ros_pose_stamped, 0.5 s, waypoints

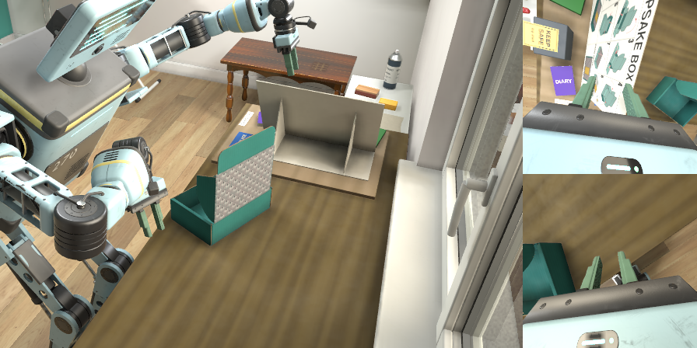R 381 -74 110, 32 -11 -94, -35 -94 -1, 30. L 509 611 315, 29 -2 -96, 6 -100 4, 50. Base. Camera 950 -975 1002, -26 79 -56, 93 35 7
right_pose: {position: {x: 0.3806, y: -0.0737, z: 0.1097}, orientation: {x: 0.969, y: -0.174, z: 0.171, w: 0.028}}
right_gripper: {position: 0.0296}
left_pose: {position: {x: 0.5089, y: 0.6112, z: 0.3148}, orientation: {x: 0.988, y: 0.035, z: 0.147, w: 0.017}}
left_gripper: {position: 0.0499}
base: {forward: 0.0000, left: 0.0000, turn_left: 0.000}

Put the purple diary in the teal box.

right_pose: {position: {x: 0.3807, y: -0.0736, z: 0.1099}, orientation: {x: 0.969, y: -0.173, z: 0.172, w: 0.028}}
left_pose: {position: {x: 0.4593, y: 0.7410, z: 0.1871}, orientation: {x: 0.986, y: 0.121, z: 0.114, w: -0.010}}
left_gripper: {position: 0.1097}
base: {forward: -0.0002, left: 0.0000, turn_left: 0.000}
